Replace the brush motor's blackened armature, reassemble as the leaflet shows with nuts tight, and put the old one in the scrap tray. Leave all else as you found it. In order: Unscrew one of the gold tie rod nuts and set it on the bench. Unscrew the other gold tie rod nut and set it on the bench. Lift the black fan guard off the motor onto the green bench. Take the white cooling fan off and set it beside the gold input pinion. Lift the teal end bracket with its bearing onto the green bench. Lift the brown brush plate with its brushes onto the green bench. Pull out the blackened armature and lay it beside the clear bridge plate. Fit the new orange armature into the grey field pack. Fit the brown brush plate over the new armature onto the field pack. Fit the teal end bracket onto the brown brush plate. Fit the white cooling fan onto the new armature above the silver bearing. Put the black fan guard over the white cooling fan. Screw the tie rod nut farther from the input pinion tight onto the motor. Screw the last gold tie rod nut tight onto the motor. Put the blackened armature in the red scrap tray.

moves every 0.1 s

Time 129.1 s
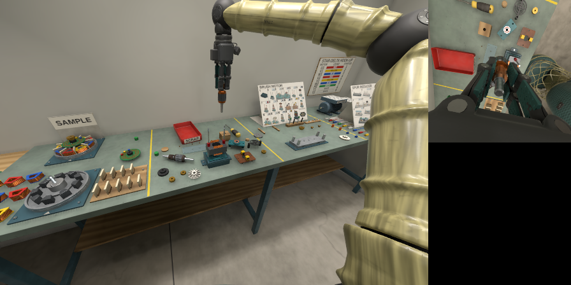C533 R509533415501600501533501406023e599498336 E485533

R487515453
R489528460
R492540470
R494547479
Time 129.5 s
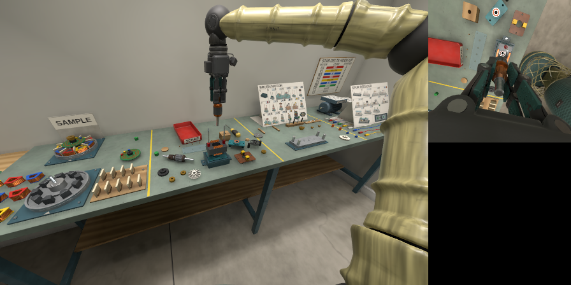C533 R504544394501600501533501406023e607498333 E485533

R496547488
R498543495
R500537498
R500530499
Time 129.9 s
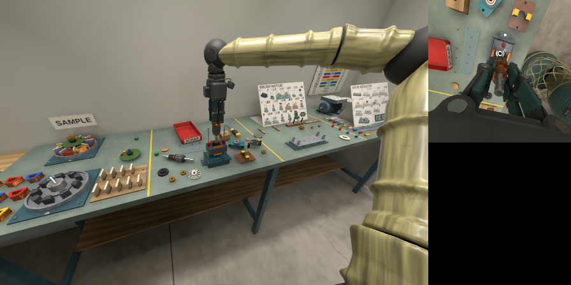C533 R503564391501600500533500406023e610504336 E485533

R500525499
R500521500
R499514499
R499505499
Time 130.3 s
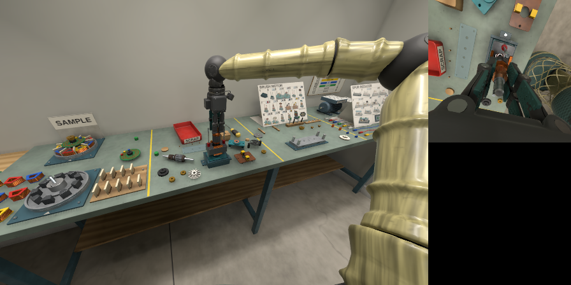C533 R503574391501600500533500406023e610507338 E485533

hold
hold
R500499500
R500500500
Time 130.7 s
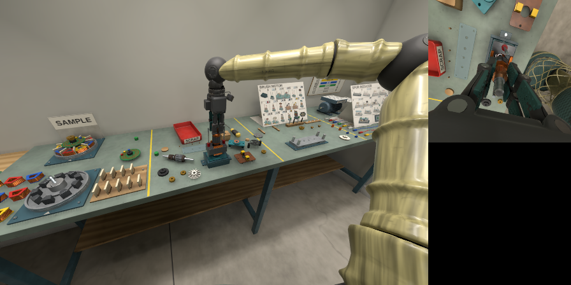C533 R503574391501600500533500406023e610507338 E485533

R499501499
R499502499
R500502499
R500503499
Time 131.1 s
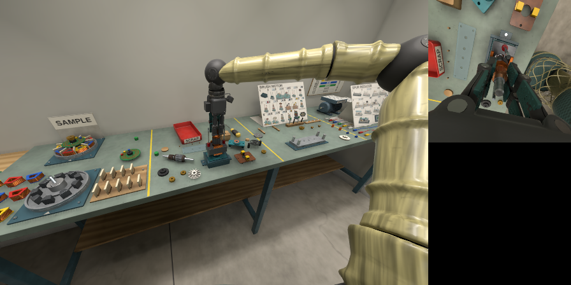C533 R503576391501600500533500406023e611507338 E485533

R500503499
R500503499
R500503499
R499503499
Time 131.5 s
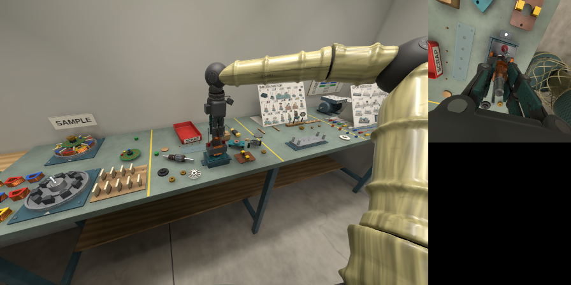C533 R503578391501600500533500406023e611508339 E485533

R499503500
R499503500
R500503499
R500503499
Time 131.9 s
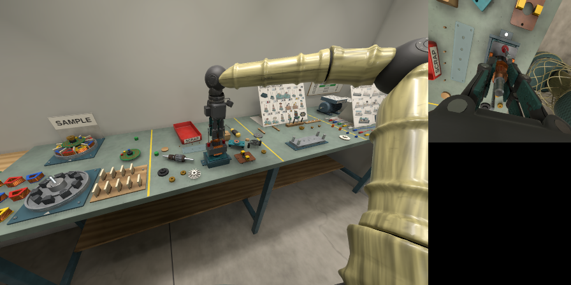C533 R503581391501600500533500406023e611509339 E485533

R500503500
R500503500
R500503499
R499503499
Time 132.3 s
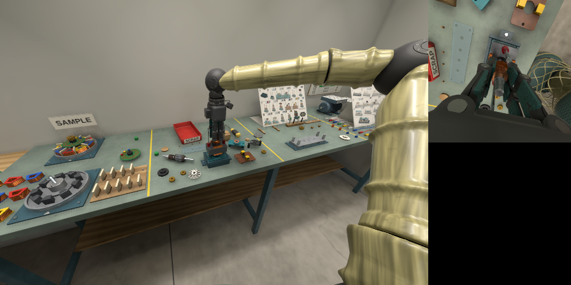C533 R503583391501600500533500406023e611510340 E485533

R499503500
R499503500
R500503499
R500503499
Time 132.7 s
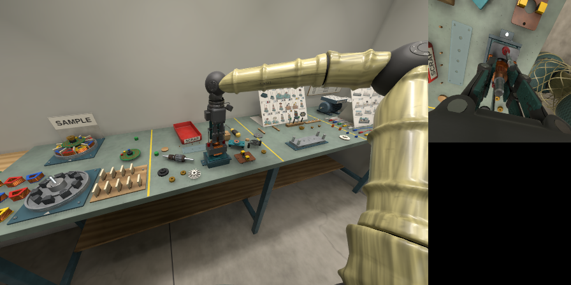C533 R503585391501600500533500406023e611510341 E485533

R499503499
R499503499
R500502499
R500500500
